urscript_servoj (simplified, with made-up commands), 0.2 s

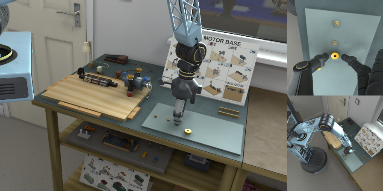R joints 5 51 10 105 -19 25 -33, 698 30 30, 0 0 -100, 62 78 0, 37, tips 0 -31 176, 30 124 158, 0 29 178, -30 125 156. Torso joints 600. Base. Camera 206 -774 615, 33 81 -48, 94 -33 8
servoj([0.0860, 0.8982, 0.1708, 1.8408, -0.3253, 0.4311, -0.5797])
rq_move(192)
set_thumb([0.000, -0.031, 0.176])
set_index([0.030, 0.124, 0.158])
set_middle([0.000, 0.029, 0.178])
set_ring([-0.030, 0.125, 0.156])
set_torso([0.600])
set_base([0.000, 0.000, 0.0000])

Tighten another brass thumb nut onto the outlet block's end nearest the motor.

servoj([0.0824, 0.9094, 0.1662, 1.8391, -0.3280, 0.4194, -0.5768])
rq_move(191)
set_thumb([0.000, -0.032, 0.176])
set_index([0.030, 0.125, 0.157])
set_middle([0.000, 0.030, 0.178])
